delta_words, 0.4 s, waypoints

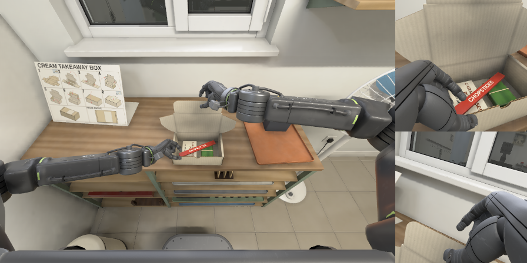R 14 341 407, -54 79 28, -9 -39 92, 17, tips 13 18 105, 13 60 105, 5 36 62, -8 34 55, -18 33 50. L -73 533 310, 67 74 -1, -1 0 -100, 13, tips 13 -22 105, 13 -57 106, 5 -37 62, -8 -34 55, -18 -33 50. Base. Head 0 52. Camera 1402, 0 78 62, 100 0 0

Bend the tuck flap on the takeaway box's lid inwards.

R left 6 down 2 away 22 tipleft 1 open 2t500499500i500502500m500500500r500501500l500500501 L left 1 tipaway 0 open 1t500501500i500500500m499500500r499500500l500500500 B500500500
